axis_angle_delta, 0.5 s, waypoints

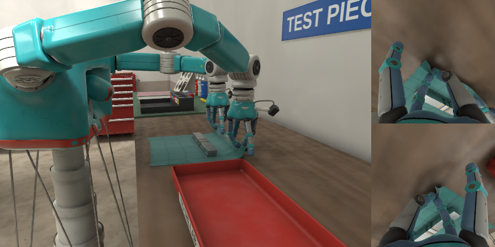R 551 -167 35, -1 -1 -100, -100 -3 1, 0, tips 0 -2 124, 80 0 120, 0 9 123, -82 0 120. L 525 51 35, 0 0 -100, 100 2 0, 0, tips 0 4 124, 76 0 122, 0 -6 123, -76 0 122. Base. Camera 346 -861 267, 6 97 -23, 100 -7 -3

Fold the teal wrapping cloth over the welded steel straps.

right position: -2.9 -0.4 3.2; thumb: 0.0 3.0 -2.6; index: -0.4 0.0 0.1; middle: 0.0 -3.9 -3.7; ring: -0.2 0.0 -0.1
left position: -3.0 -0.4 3.2; thumb: 0.0 -3.2 -2.8; index: 0.0 0.0 0.0; middle: 0.0 3.8 -3.9
base: 0.0 0.0 0.0
